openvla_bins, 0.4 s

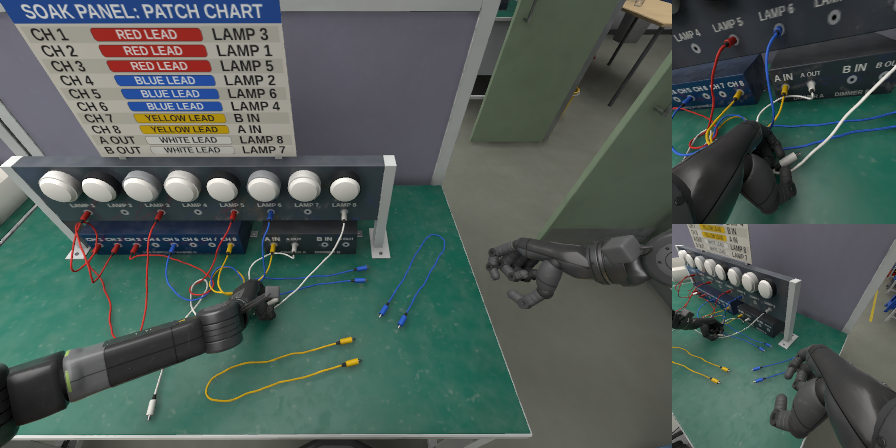R 275 110 523, -47 73 49, -31 -66 69, 13, tips 17 27 106, 17 67 108, 6 43 74, -10 40 66, -21 39 60. L -159 198 757, 38 50 78, 40 67 -62, 5, tips 18 -32 105, 18 -62 108, 6 -43 74, -10 -40 66, -21 -39 59. Base. Head 0 47. Camera 1485, 0 -68 -73

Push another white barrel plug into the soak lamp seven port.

128 128 128 128 128 128 35 128 128 128 128 128 128 128 128 128 128 128 128 128 128 128 128 128 128 128 128 128 0 129 124 127 129 134 127 128 128 128 128 128 128 128 128 128 128 128 128 128 128
